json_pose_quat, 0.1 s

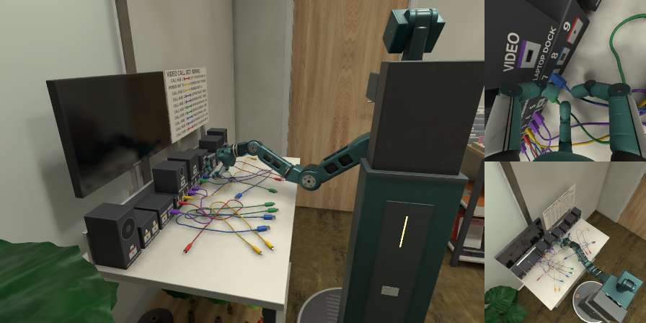R 186 688 45, -4 62 -79, -5 -79 -62, 21, tips 0 -19 137, 17 10 136, -16 9 136. Base. Camera -896 280 535, 91 22 -35, 23 -97 -1
{"arm": {"position": [0.186, 0.688, 0.045], "rotation": [0.326, -0.945, 0.019, 0.027], "gripper": 0.021, "thumb": [0.000, -0.019, 0.137], "index": [0.017, 0.010, 0.136], "middle": [-0.016, 0.009, 0.136]}, "base": [0.000, 0.000, 0.000]}

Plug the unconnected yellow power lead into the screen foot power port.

{"arm": {"position": [0.180, 0.660, 0.064], "rotation": [0.326, -0.945, 0.005, 0.032]}}
